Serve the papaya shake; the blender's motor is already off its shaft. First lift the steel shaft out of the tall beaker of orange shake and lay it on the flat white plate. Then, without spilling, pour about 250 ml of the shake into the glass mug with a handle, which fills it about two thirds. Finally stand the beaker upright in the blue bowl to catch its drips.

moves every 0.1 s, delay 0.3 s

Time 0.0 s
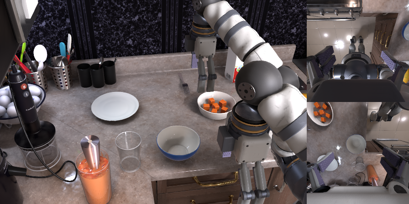C537 R530625444500600500513500401120e567601399 L537625351499600500487500599120e579602310

hold
R497501498500499501500
R492502495499498502500
R483504491498497505500
R474506486497495508500
R464509481495493512500
R457511476494491514500
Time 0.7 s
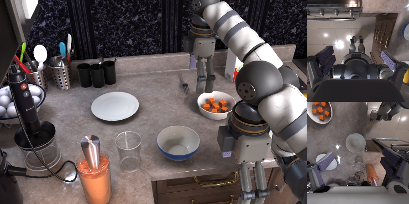C537 R528626442498600499515500401120e567601398 L537625351499600500487500599120e579602310

R452512473494490516500e495503493
R450512472494490516497e493505492
R450512472494490517500e493504494
R450512472493490517493e493504496
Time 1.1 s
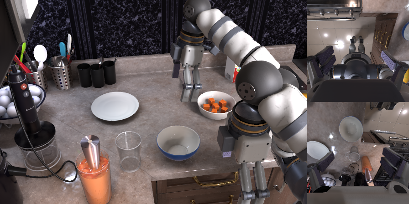C537 R514629435484598492525496403120e567602397 L537625351499600500487500599120e579602310

R451512473493490517500e492504498
R450512473493490517493e491505499
R450512473494489517500e489506501
R450511473494490517494e488507502
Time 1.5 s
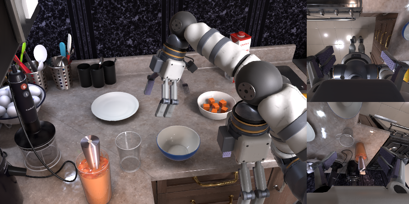C537 R494634424466592481538495408110e564604394 L537625351499600500487500599120e579602310

R455510474494491516500e487507503
R460509477494492514500e488507504
R470507483495494511500e489506503
R478505488497495508500e491505503
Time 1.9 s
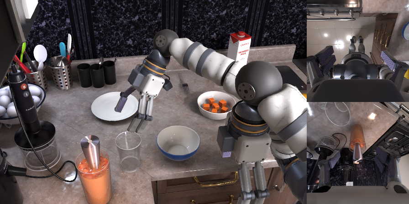C537 R475639413451581468552497414096e559606395 L537625351499600500487500599120e579602310

R487503493498497505500e495503502
Re499501501
hold
hold
